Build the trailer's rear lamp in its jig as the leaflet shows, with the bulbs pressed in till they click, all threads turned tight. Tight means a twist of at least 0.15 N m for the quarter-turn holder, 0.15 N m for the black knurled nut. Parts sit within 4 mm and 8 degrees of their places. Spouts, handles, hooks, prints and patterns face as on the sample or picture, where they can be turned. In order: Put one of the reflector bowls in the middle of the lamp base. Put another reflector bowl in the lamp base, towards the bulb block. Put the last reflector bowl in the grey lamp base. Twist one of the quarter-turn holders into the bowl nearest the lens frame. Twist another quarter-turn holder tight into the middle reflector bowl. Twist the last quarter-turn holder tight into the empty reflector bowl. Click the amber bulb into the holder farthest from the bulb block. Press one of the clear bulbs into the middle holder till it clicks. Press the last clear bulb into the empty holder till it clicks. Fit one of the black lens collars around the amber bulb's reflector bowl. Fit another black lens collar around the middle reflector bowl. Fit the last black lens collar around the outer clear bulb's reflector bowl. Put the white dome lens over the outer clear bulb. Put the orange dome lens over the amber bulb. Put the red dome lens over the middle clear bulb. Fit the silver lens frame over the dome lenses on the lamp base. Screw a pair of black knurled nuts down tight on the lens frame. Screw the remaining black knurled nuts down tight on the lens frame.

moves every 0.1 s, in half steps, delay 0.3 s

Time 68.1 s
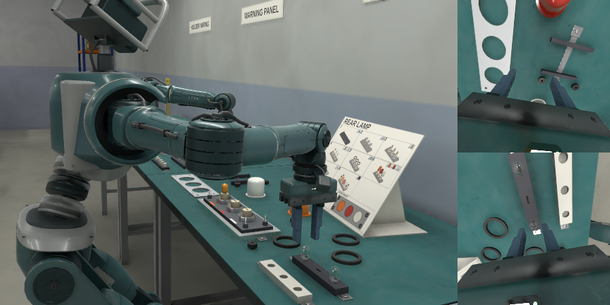C511 R543589476501600500407501463034e496530417 L498586640501600500592499538070e426525662

R500532500
R500526500
R500522500
R500514500e503496500
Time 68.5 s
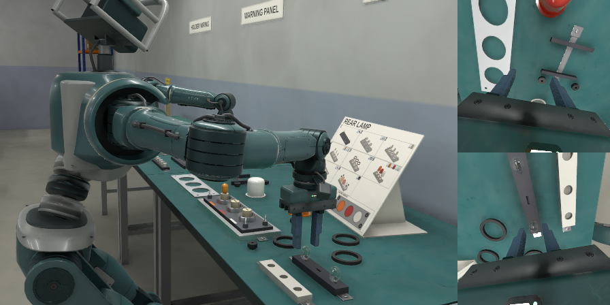C511 R543593476501600500407501462034e496531417 L498586640501600500592499538070e426525662

hold
hold
R500500500500500500479
hold
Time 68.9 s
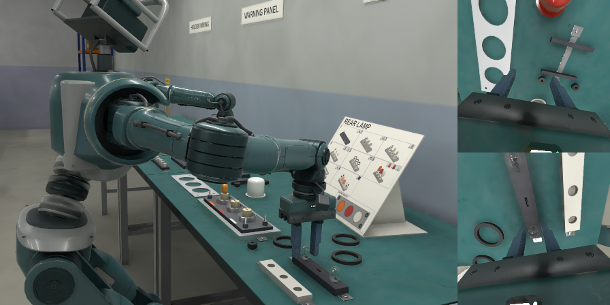C511 R543598476501600500407501462034e497532418 L498586640501600500592499538070e426524662

hold
hold
hold
hold
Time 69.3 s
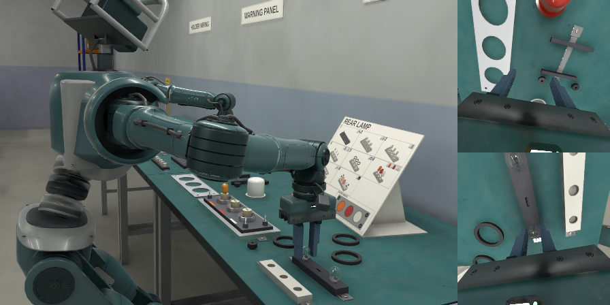C511 R544598476501600500407501462025e497531418 L498586640501600500592499538070e426524662

R498478501500500500492
R497454503
R493434516
R485428533
R474440560
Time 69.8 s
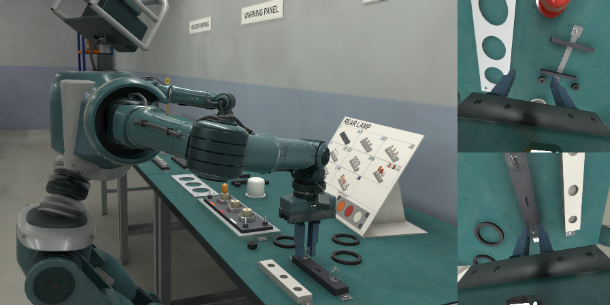C511 R543596476501600500407501462018e497531418 L498586640501600500592499538070e426524662

R462458584
R454478599e552486545
R450492607e560486559
R450500610e564486569
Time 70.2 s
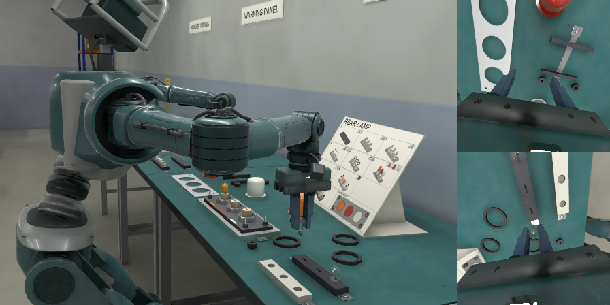C511 R540583483502600500407501462018e499529419 L498586640501600500592499538070e426524662

R449502613
R450500610502502499500
R448500611
R450500610502500499500
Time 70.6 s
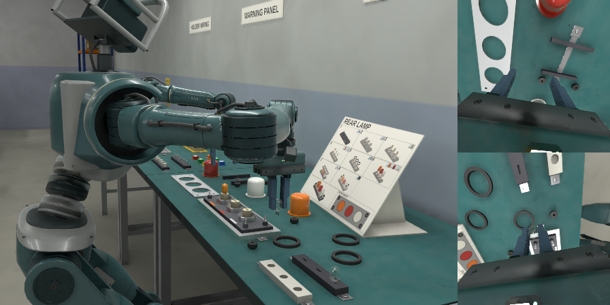C511 R530580505501600499407501462018e511526432 L498586640500600500592499538070e426525662

R450500610e542488613
R453502602
R459504589
R465512574
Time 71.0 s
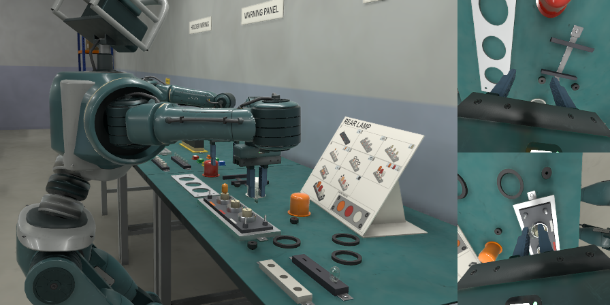C511 R519580528502600500407502463018e523525453 L498586640501600500592499538070e426524662

R474518557502500499500
R485522535
R494522518
R497516505
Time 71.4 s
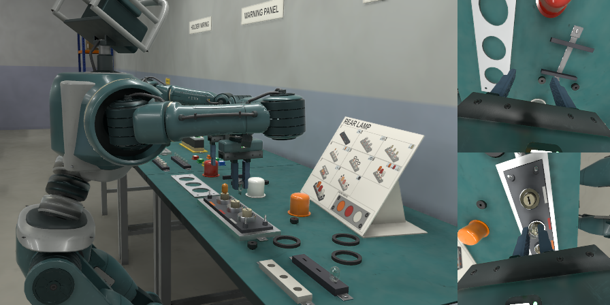C511 R509581547503600500407502463018e528524475 L498586640501600500592499538070e426525662

hold
hold
hold
R502504499
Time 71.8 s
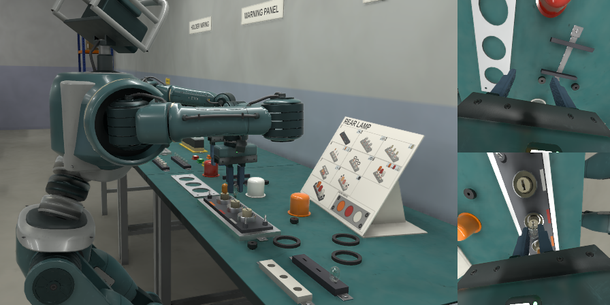C511 R507585552503600500407503463018e528526481 L498586640501600500592499538070e426525662

R502510499
R502516499
R500516500
R501510502
R500508500
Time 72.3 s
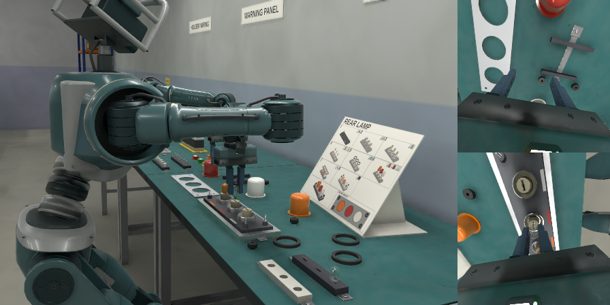C511 R507586552503600500407503463018e528527480 L498586640501600500592499538070e426525662

R500502500
hold
hold
R500504500
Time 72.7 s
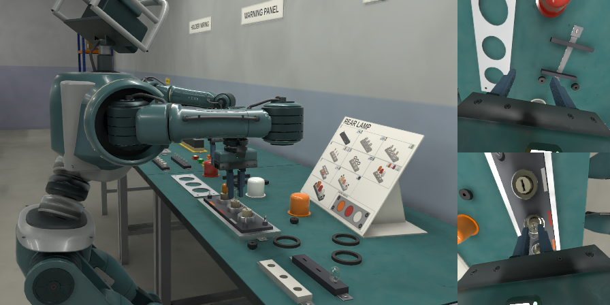C511 R508589552503600500407503463018e529528480 L498586640501600500592499538070e426525662

R500510500
R500514500
R500520500
R500526500
R500532500
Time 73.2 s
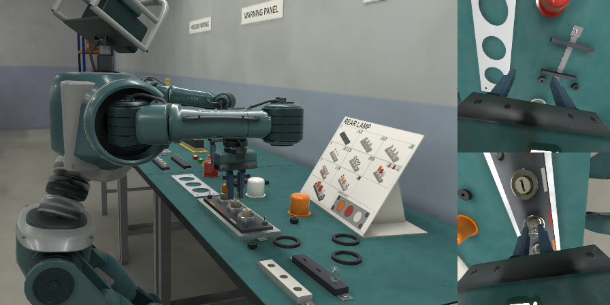C511 R507589552503600500407503463018e529528480 L498586640501600500592499538070e426525662

R500536500
R500540500
hold
hold
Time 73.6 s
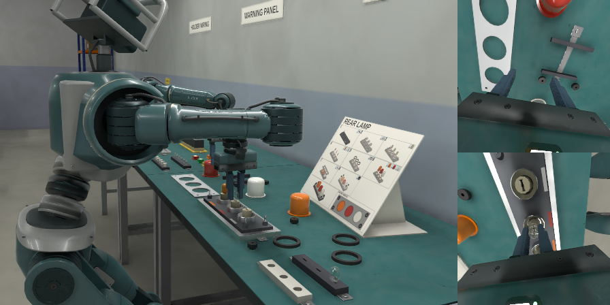C511 R507590552504600501407504463018e529529481 L498586640501600500592499538070e426525662

R500530500
R500518500
R500508500
R500500500
R500496500
R500494500
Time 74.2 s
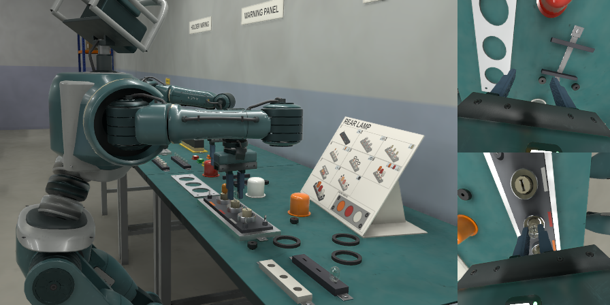C511 R507590552504600500407503463018e529529481 L498586640501600500592499538070e426525662

hold
hold
hold
R500500500
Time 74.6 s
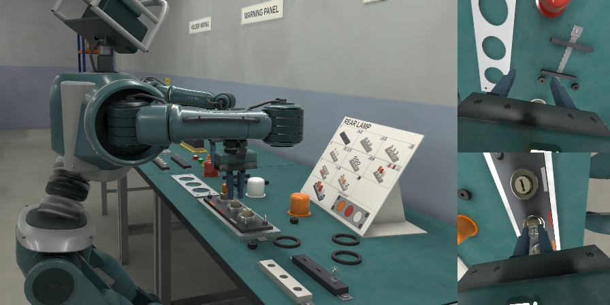C511 R507589552503600500407503463018e529529480 L498586640501600500592500538070e426525662

R500504500500500500512
hold
hold
hold
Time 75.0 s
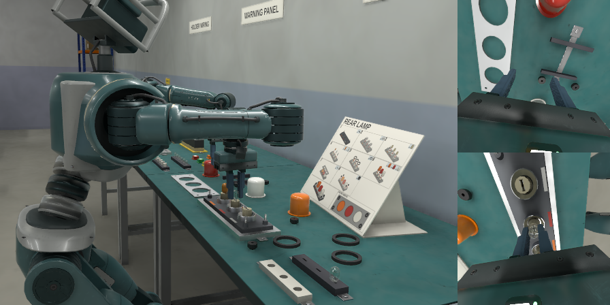C511 R507589552503600500407503463018e529529480 L498586640501600500592499538070e426525662

R500496500
R500478500
R500460497500500500503
R506456485
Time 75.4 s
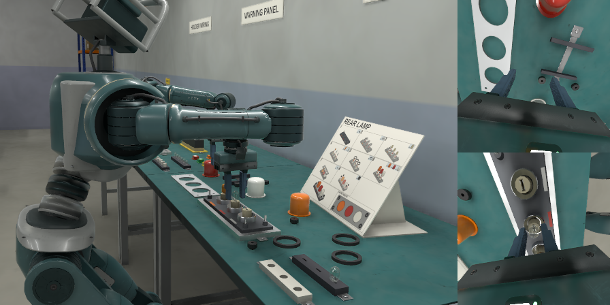C511 R507590552503600500407503463030e529529480 L498586640501600500592499538070e426525662

R515462467
R528472439e492480427
R539484412
R546494394
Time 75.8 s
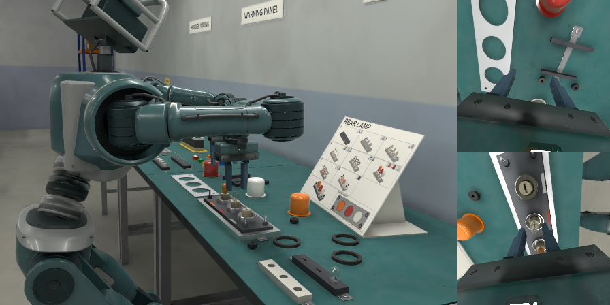C511 R508582550503600500407503463033e528525479 L498586640501600500592499538070e426525662

R551498387
R551500387500500503500
R551500385
R551500385e437504399
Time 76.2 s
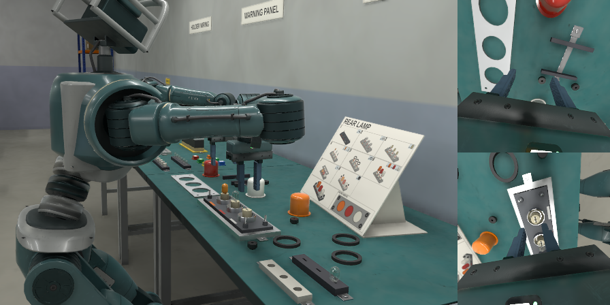C511 R516579534503600501407503463033e525523459 L498586640501600500592500538070e426525662

R549502386
R549500386
R551500387
R552500386
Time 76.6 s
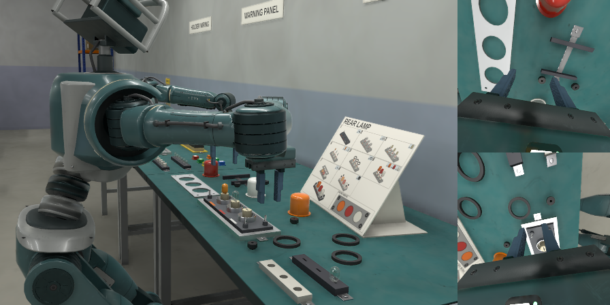C511 R528579507502600501407502463033e514526435 L498586640501600500592499538070e426525662

R552500386
R549500386
R549502389
R547508396
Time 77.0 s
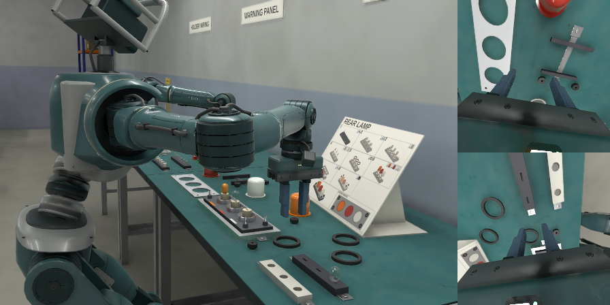C511 R539579483501600501407502463033e500528420 L498586640501600500592499538070e426525662

R543516406498498501500
R530528429
R522538451
R513538474
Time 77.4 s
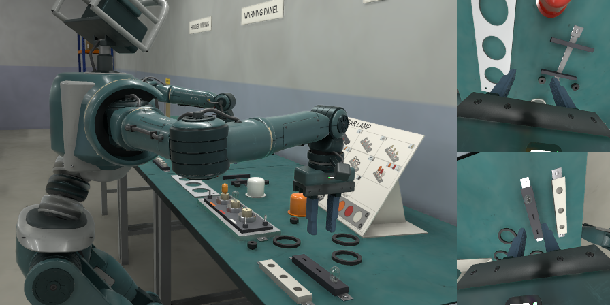C511 R549580460501600501407501463033e491529414 L498586640501600500592499538070e426525662

R505532491
R500518500
hold
hold
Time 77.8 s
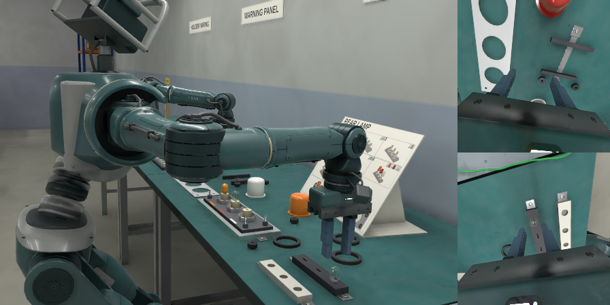C511 R553587451500600501407501462033e489530413 L498586640501600500592499538070e426525662

R500500500
R500502500
R500514500500502500500
R498528501
R498534501
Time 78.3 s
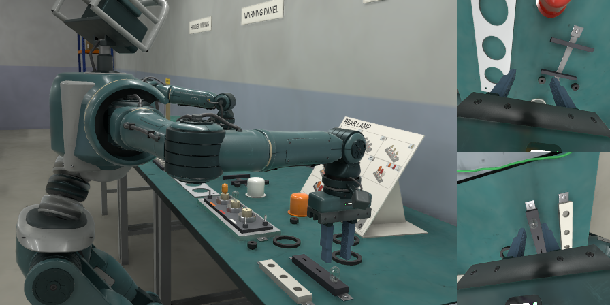C511 R553588451501600500407501462033e489531413 L498586640501600500592499538070e426525662

R500532500
R502528499
R500524500
R500514500
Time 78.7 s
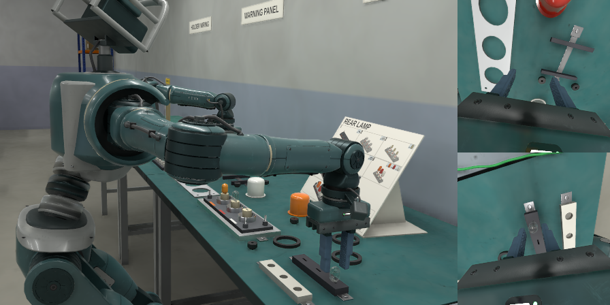C511 R553594451500600500407501463033e489531413 L498586640501600500592499538070e426525662

hold
hold
R500500500500500500480
hold
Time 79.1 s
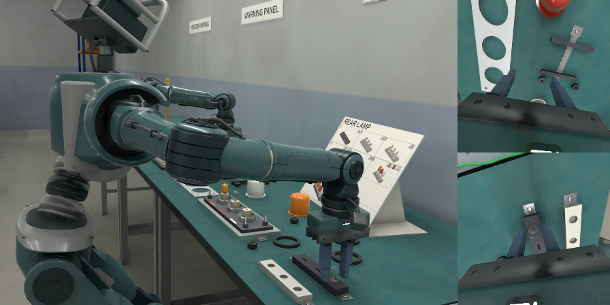C511 R553598451501600500407501463033e490532413 L498586640501600500592499538070e426525662

hold
hold
R500500500500500500492
hold
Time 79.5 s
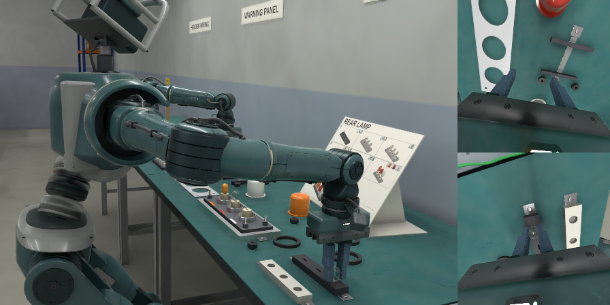C511 R553598451501600500407501463018e490532413 L498586640501600500592499538070e426525662

hold
R498476501
R498450504
R492430519
R483428539
R470442568e511488507
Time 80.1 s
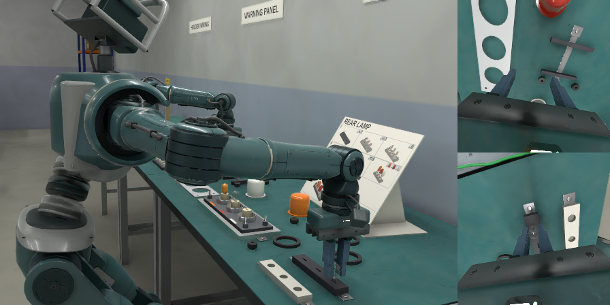C511 R553595451501600500407501463018e489531413 L498586640501600500592499538070e426525662

R457462594e523488512
R451482609e533490519 Le499496498
R448494614e543496527
R448498617e552496535
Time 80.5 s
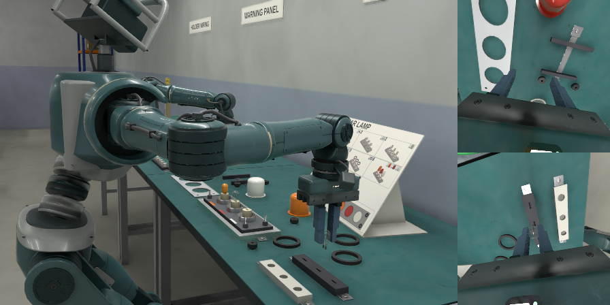C511 R548582462501600500407501463018e490530413 L498586640501600500592499538070e426525662

R448500617e559490548
R446502618
R448500617
R448500617
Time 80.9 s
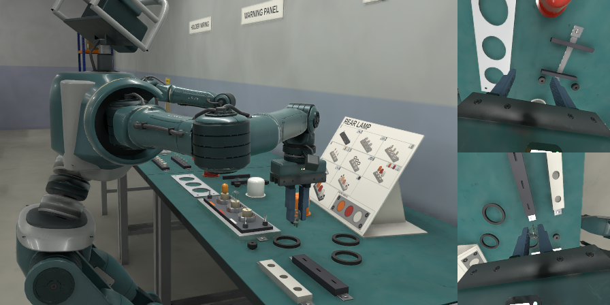C511 R537580486501600500407501463018e498528419 L498586640501600500592499538070e426524662

R448500614
R453502607e559490589
R457504596502502499500
R464510583
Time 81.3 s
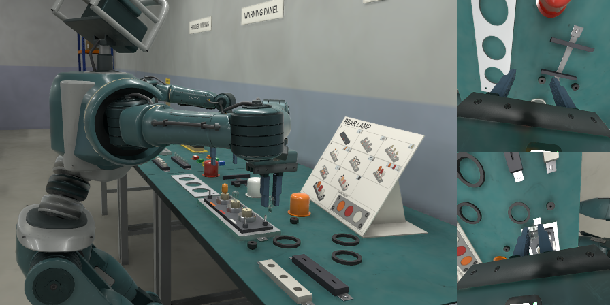C511 R526580510501600500407501463018e513526434 L498586640501600500592499538070e426524662

R470518565
R483524539
R492524519
R497516505
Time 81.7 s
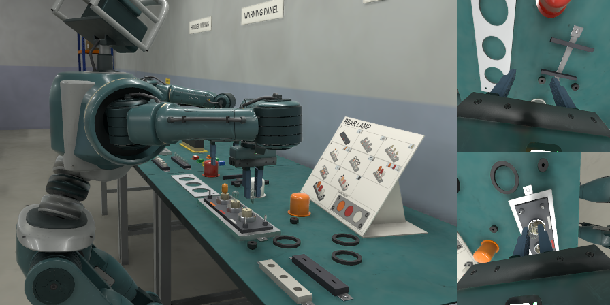C511 R517582529502600500407502464018e523525453 L498586640501600500592499538070e426524662

hold
R500500500
hold
hold
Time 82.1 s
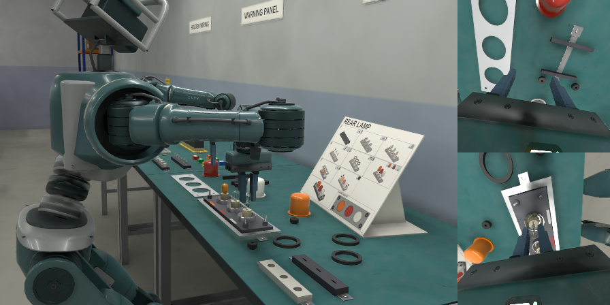C511 R515586533502600500407502464018e526527459 L498586640501600500592499538070e426524662

R500504500
R500510500
R500514500
R500516500
R500512500
hold
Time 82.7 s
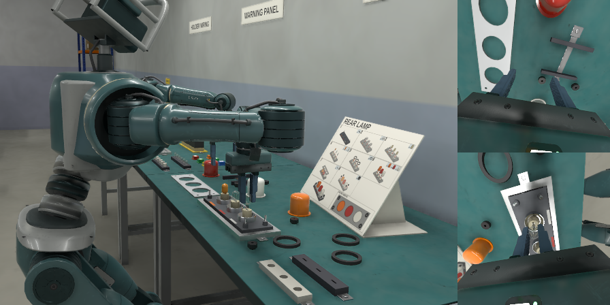C511 R515587533502600500407502464018e526528459 L498586640501600500592499538070e426524662

hold
hold
R500504500
R500510500
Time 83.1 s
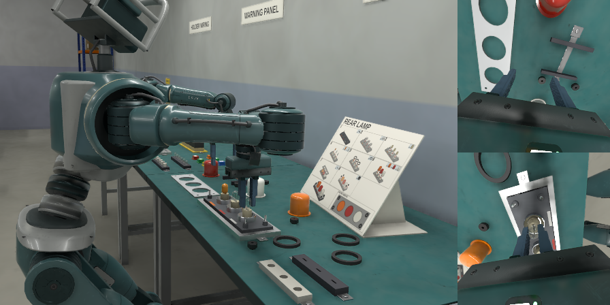C511 R515589533502600500407502464018e526529459 L498586640501600500592499538070e426524662

R500514500
R500518500
R502526499
R502534499
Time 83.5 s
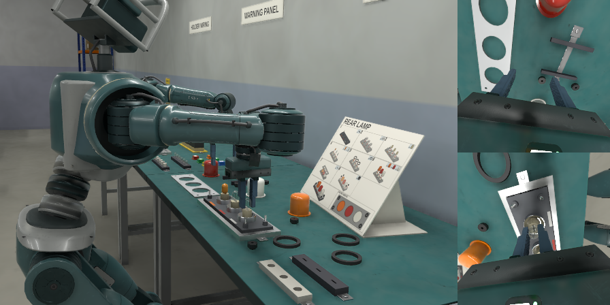C511 R515590533502600500407502464018e526529459 L498586640501600500592499538070e426524662

R502536499
R502540499
hold
hold
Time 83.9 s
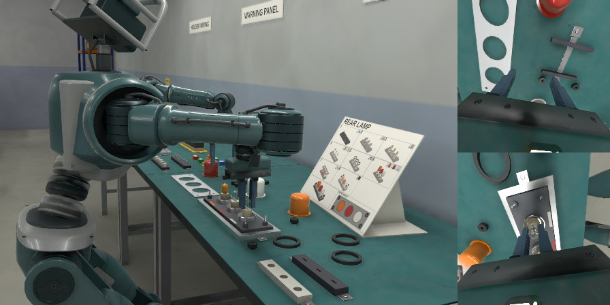C511 R515590533502600501407502464018e526530459 L498586640501600500592499538070e426524662

R502530499
R502518499
R502508499
R500500500
R500496500
R500494500
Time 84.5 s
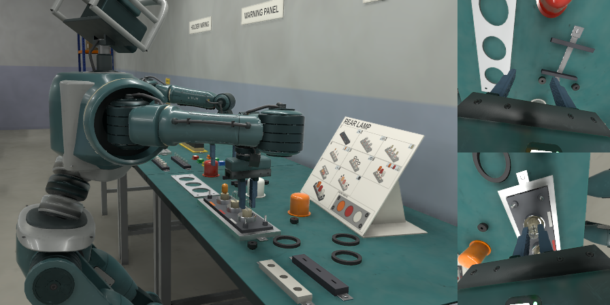C511 R515590533502600500407502464018e526530459 L498586640501600500592499538070e426524662

hold
hold
hold
R501502502
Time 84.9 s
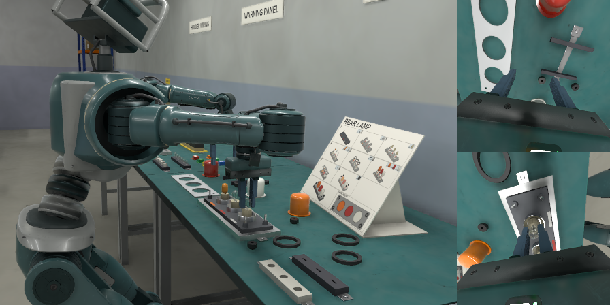C511 R515590533502600500407502464018e526530459 L498586640501600500592499538070e426524662

R501504502500500500512
hold
hold
hold
R499498498
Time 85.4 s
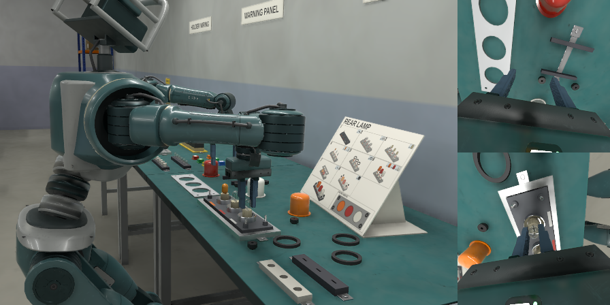C511 R515590533502600500407501464024e526530459 L498586640501600500592499538070e426524662

R499478498e499484496
R503458497500500500540e498472491
R516452495500504500540
R534460488500508500540
R565472479501512502536
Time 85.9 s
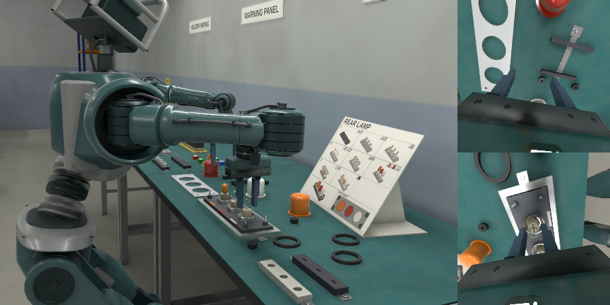C511 R515588533502600500407502464030e526529459 L498586640501600500592499538070e426524662

R592484467501512502500
R610494461500514500500
R617500460500516500500
R620502457498516501500
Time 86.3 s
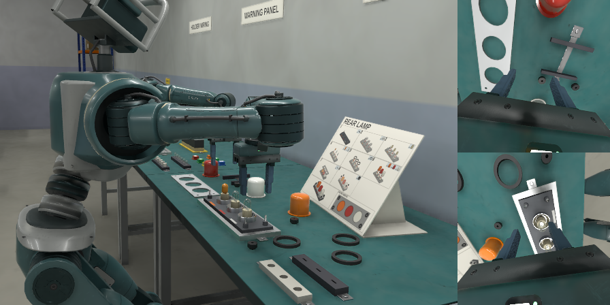C511 R522579531502600501405502469063e524524456 L498586640501600500592499538070e426524662

R620502457499516498500
R618506459499516498500
R611516462499516498500
R591538470499514498500e510512525
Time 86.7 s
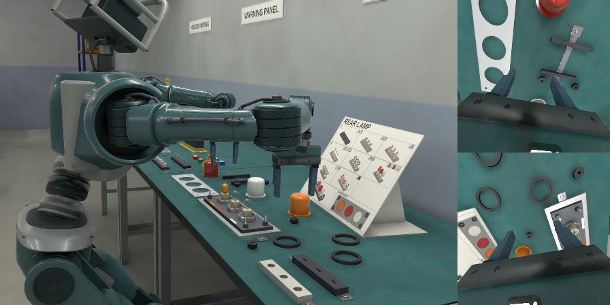C511 R547578523500600501402500479081e523526451 L498586640501600500592499538070e426524662

R569558478499512498500e509518524
R541568487499510498500e507522518
R519568495500508500500
R506554501502506499500
